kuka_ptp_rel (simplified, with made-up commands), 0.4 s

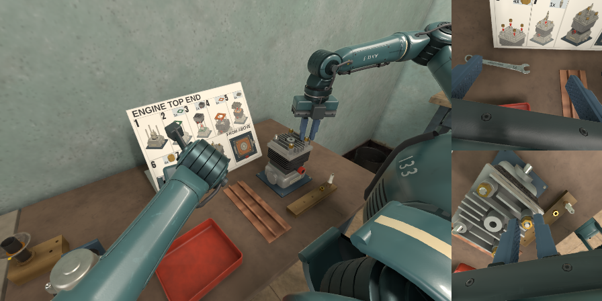R joints 122 34 -108 110 -65 83 105, 399 -112 183, 0 0 -100, -58 -82 0, 20. L joints 113 82 -103 139 -115 64 54, 433 267 183, 69 -13 -71, -18 -98 1, 110. Torso joints 361. Base. Camera 70 389 525, 69 -43 -58, -54 -84 -2

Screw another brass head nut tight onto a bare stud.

R: PTP_REL {A1 -4.04, A2 0.69, A3 4.62, A4 -0.10, A5 -2.59, A6 3.16, A7 -38.93}
L: PTP_REL {A1 -0.07, A2 0.05, A3 -0.06, A4 -0.01, A5 -0.09, A6 -0.09, A7 -0.01}
